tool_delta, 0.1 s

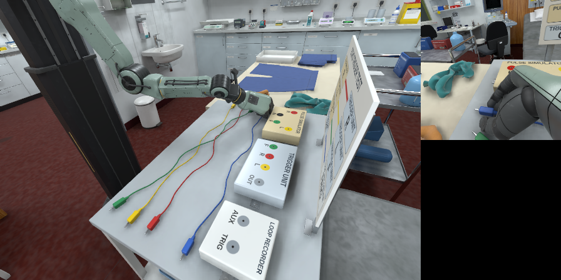R 205 416 772, 32 74 59, 88 0 -48, 10, tips 21 36 148, 20 78 150, 8 52 89, -13 49 80. Base. Camera 433, -5 59 80, 100 8 0

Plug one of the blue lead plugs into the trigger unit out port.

R498501503501500499501t497501500i500497500m500502502r500500499 B500500500
